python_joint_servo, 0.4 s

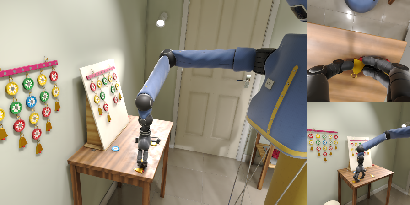R joints 87 32 -113 101 -66 -7 79, 717 -145 4, 0 1 -100, 20 98 1, 21, tips 0 -24 158, 15 18 159, -15 22 160. Torso joints 760. Base. Camera 771 805 720, -9 -93 -35, -100 7 6
arm.servo_j([1.510, 0.559, -1.972, 1.758, -1.148, -0.129, 1.380])
arm.gripper.move(0.021)
arm.move_thumb(0.000, -0.024, 0.158)
arm.move_index(0.015, 0.018, 0.159)
arm.move_middle(-0.015, 0.022, 0.160)
torso.move(0.760)
base.move(0.000, 0.000, 0.000)

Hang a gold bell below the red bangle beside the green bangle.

arm.servo_j([1.521, 0.567, -1.966, 1.769, -1.158, -0.122, 1.382])
arm.gripper.move(0.006)
arm.move_thumb(0.000, -0.016, 0.155)
arm.move_index(0.015, 0.013, 0.158)
arm.move_middle(-0.015, 0.013, 0.157)
